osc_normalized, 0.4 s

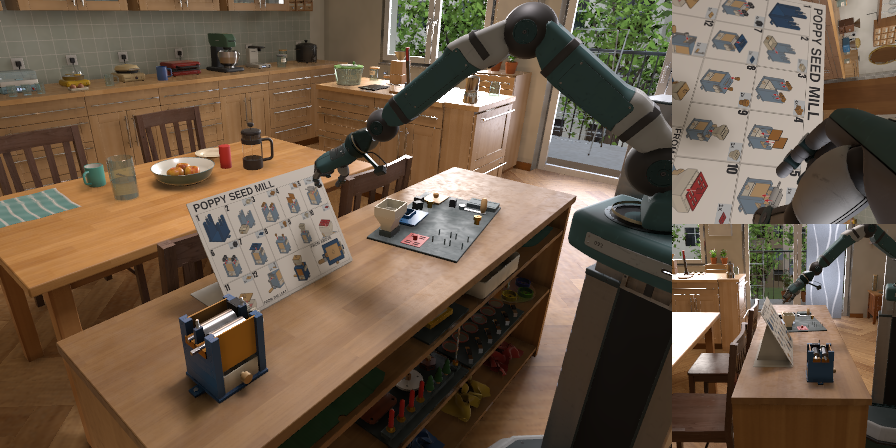R 370 -636 1052, -24 -53 -81, 90 -43 0, 21, tips 15 22 125, 15 72 126, 7 43 74. Base. Camera 994 367 1474, -49 -76 -42, -84 54 1

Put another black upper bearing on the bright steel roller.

[-0.416, -0.320, 0.068, -0.062, 0.229, 0.041, 0.57, 0.000, 0.000, 0.000, 0.000, 0.000, 0.000, 0.000, 0.000, 0.000, 0.000, 0.000, 0.000]
